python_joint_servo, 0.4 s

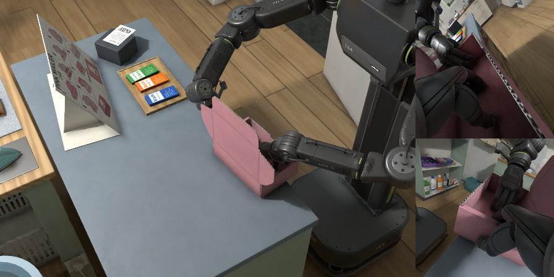R joints 69 31 -87 63 121 -75 -68, 502 -116 883, -32 0 -95, -10 99 4, 5, tips 13 31 103, 17 48 104, 3 50 104, -11 50 102, -24 51 91. L joints 60 35 -80 95 81 -50 -27, 484 31 874, 1 -1 -100, -18 98 -1, 53, tips 8 -7 104, 17 -73 105, 3 -73 105, -10 -73 102, -23 -74 92. Torso joints 757. Base. Camera 1077 807 2089, -30 -59 -75, -87 50 -5
right.servo_j([1.210, 0.538, -1.510, 1.105, 2.117, -1.317, -1.179])
right.gripper.move(0.005)
right.move_thumb(0.013, 0.031, 0.103)
right.move_index(0.017, 0.048, 0.104)
right.move_middle(0.003, 0.050, 0.104)
right.move_ring(-0.011, 0.050, 0.102)
right.move_little(-0.024, 0.051, 0.091)
left.servo_j([1.048, 0.610, -1.389, 1.653, 1.414, -0.875, -0.479])
left.gripper.move(0.053)
left.move_thumb(0.008, -0.007, 0.104)
left.move_index(0.017, -0.073, 0.105)
left.move_middle(0.003, -0.073, 0.105)
left.move_ring(-0.010, -0.073, 0.102)
left.move_little(-0.023, -0.074, 0.092)
torso.move(0.757)
base.move(0.000, 0.000, 0.000)

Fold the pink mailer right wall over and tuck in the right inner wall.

right.servo_j([1.199, 0.518, -1.518, 1.066, 2.122, -1.331, -1.186])
right.gripper.move(0.000)
right.move_thumb(0.014, 0.045, 0.097)
right.move_index(0.017, 0.041, 0.102)
right.move_middle(0.004, 0.048, 0.104)
right.move_ring(-0.011, 0.049, 0.101)
right.move_little(-0.022, 0.050, 0.091)
left.servo_j([1.053, 0.609, -1.388, 1.647, 1.429, -0.892, -0.484])
left.gripper.move(0.052)
left.move_thumb(0.012, -0.008, 0.105)
left.move_index(0.018, -0.071, 0.105)
left.move_middle(0.003, -0.071, 0.105)
left.move_ring(-0.010, -0.069, 0.102)
left.move_little(-0.023, -0.071, 0.092)
torso.move(0.755)
